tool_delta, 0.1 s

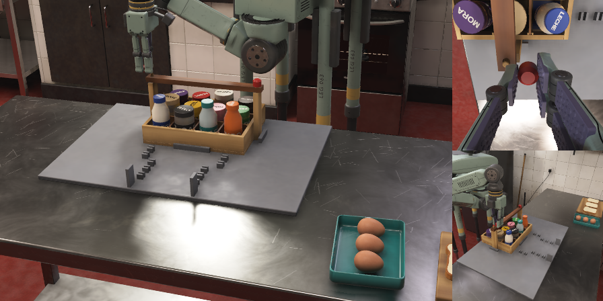R -229 652 1730, -1 100 -1, -30 -1 -95, 20. Base. Camera 1738, -1 47 88, 100 3 0

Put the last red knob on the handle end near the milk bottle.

R502477500501501500490
